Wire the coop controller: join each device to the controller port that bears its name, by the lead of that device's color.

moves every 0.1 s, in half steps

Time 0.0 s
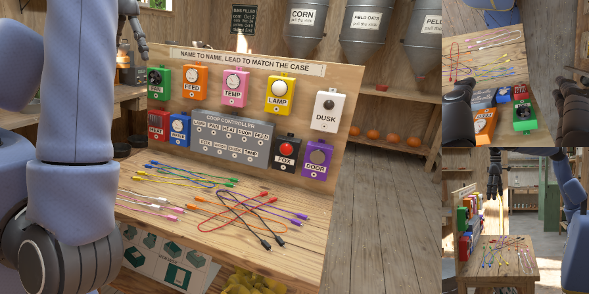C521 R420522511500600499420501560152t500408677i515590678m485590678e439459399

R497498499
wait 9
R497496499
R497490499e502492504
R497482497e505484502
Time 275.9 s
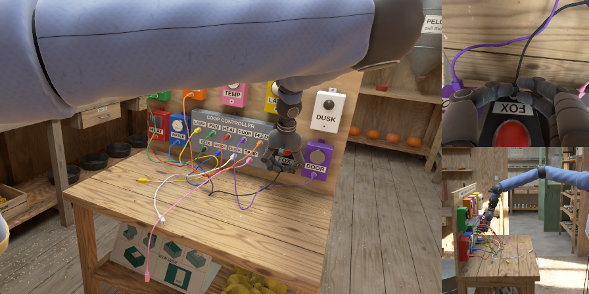C521 R561611489511595529407500536004t500485660i515511660m485513662e550492361

R503498512
R503498512
hold
hold
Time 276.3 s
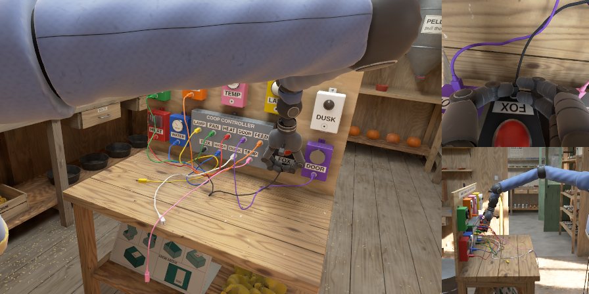C521 R561611489511595529407500536004t500486660i515511660m485513661e549492362

R500496504t500518487i500488492m500483490
R497494499t500505495i500499497m500495495e500498500
Rt500492499i500512500m500509498e499496503
R496494500t500486499i500515500m500514498
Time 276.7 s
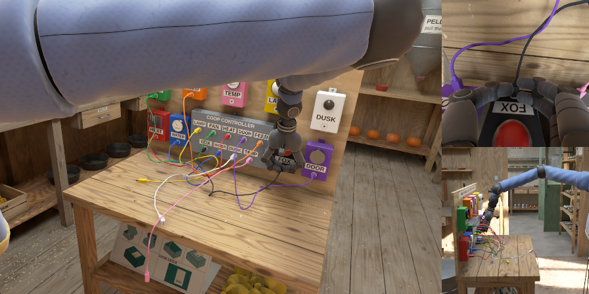C521 R561611489511595529407500536007t500484658i515513658m485514660e549491362

Rt500484500i500517502m500516500
Rt500490500i500509501m500509501
R494488492t500497500
R493482484
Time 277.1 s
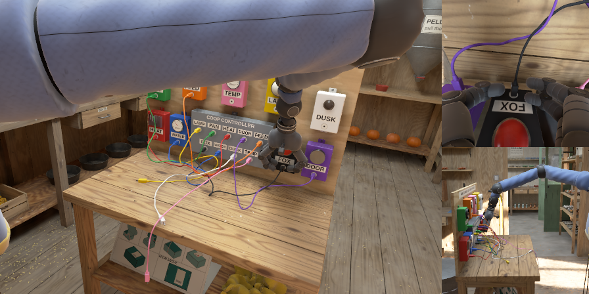C521 R561610489511595529407500536036t500470658i515528660m485528660e550491361

R487470471500502500500
R479460459t500501500
R463450446496506502500
R446446439495510502500e502474460
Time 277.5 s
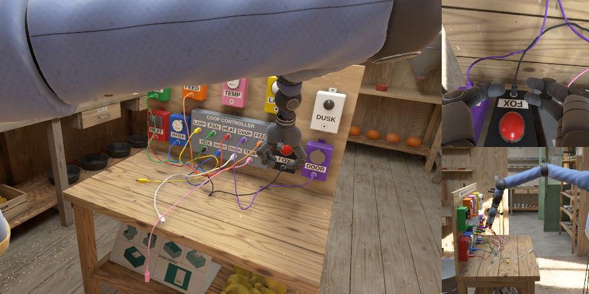C521 R556602480512595528408500538035t500471658i515528660m485528660e551487351

R425454439493514503500e500474470
R409468442491516504500e498480486
R397484452490520507500e496488506
R391498461490522507500e495490522
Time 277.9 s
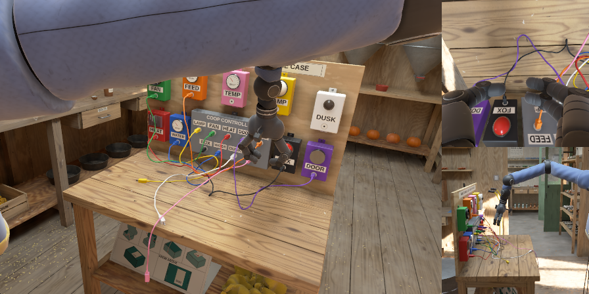C521 R538595467513597522413500550035t500471658i515528660m485528660e551482346

R388508469490524507500e491492539
R387514472488524508500e491496548
R387518472489524509500e489500553
R387522474489524509500
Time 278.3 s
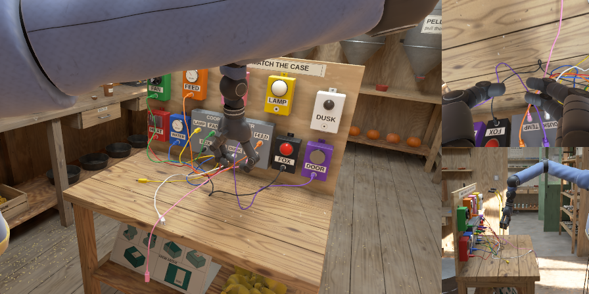C521 R514598460512598514424500565035t500471658i515528660m485528660e548480356

R390534475491524509500
R398544478491524510500
R422550482493518510500e494530544
R449554488494514507500e496530535
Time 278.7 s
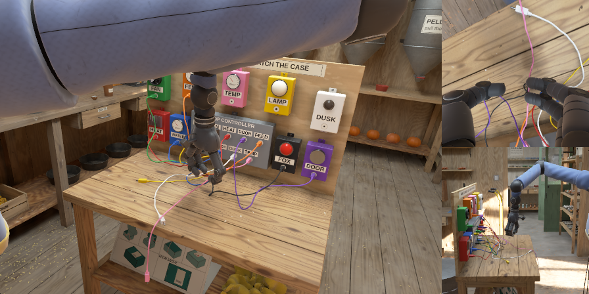C521 R495606455508599507435500576035t500471658i515528660m485528660e546484368

R473546493
R488534497499504503500
R495516498
hold
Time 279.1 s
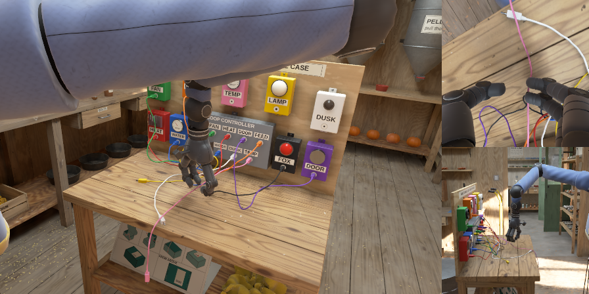C521 R490616453506600504440500580035t500471658i515528660m485528660e546489371

hold
R490496511
R483500521
R477508528
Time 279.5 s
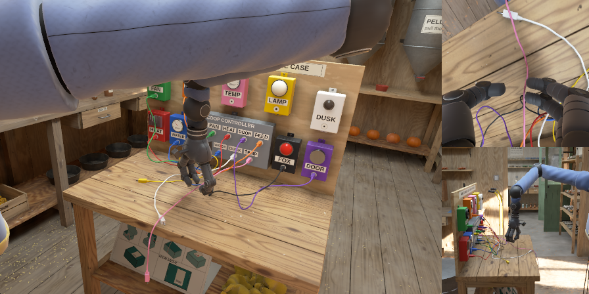C521 R488616456505600504439500580035t500471658i515528660m485528660e545489374

R475518528500498500500
R482536519
R491550509e496532521
R496546502e498528514
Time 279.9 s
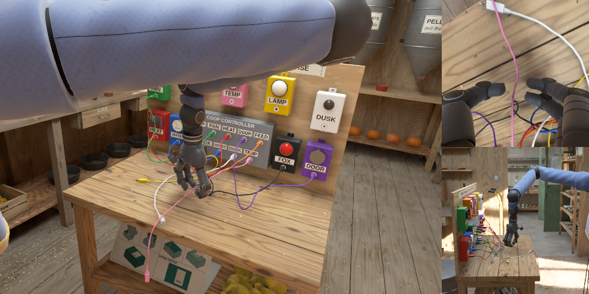C521 R485624460505600504439500579035t500471658i515528660m485528660e543494381

R497536499
R497524499
R497514499
hold
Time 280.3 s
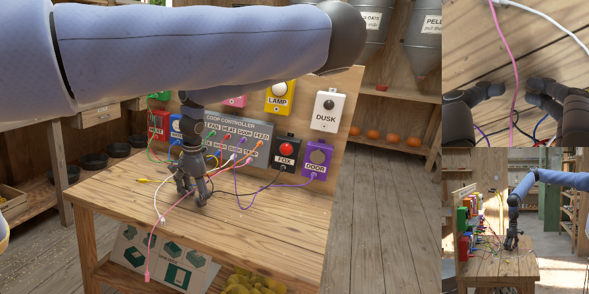C521 R485631460505600504439500579035t500471658i515528660m485528660e543498383

hold
hold
Rt500505500i500495500m500495500
hold
Ri500495500m500495500
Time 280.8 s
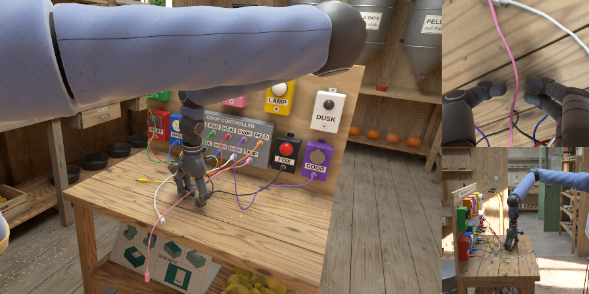C521 R485631460505600505439500579030t500473658i515526660m485526660e543498383

Rt500502500i500495500m500495500
Rt500502500i500495500m500495500
Rt500502500i500495500m500495500
Rt500503500i500495500m500495500
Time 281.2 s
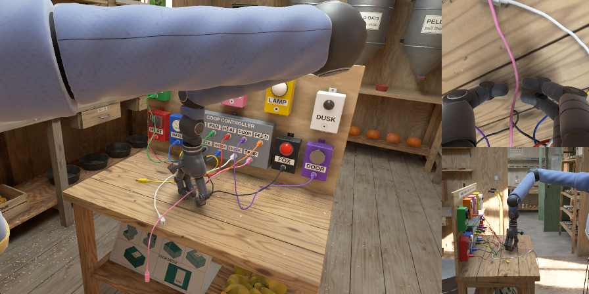C521 R485631460505600505439500579020t500477658i515519660m485519660e543498383

Rt500504500i500495500m500495500
Rt500504500i500495500m500495500
Rt500504500i500495500m500495500
Rt500504500i500495500m500495500
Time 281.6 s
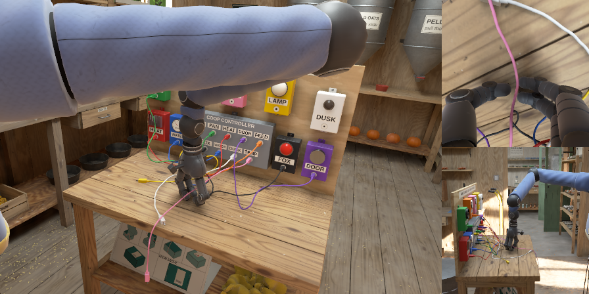C521 R485631460505600505439500579010t500481659i515513660m485514660e543498383

Rt500504500i500495500m500495500
Rt500504500i500495500m500495500
Rt500505500i500496500m500496500
Rt500505500
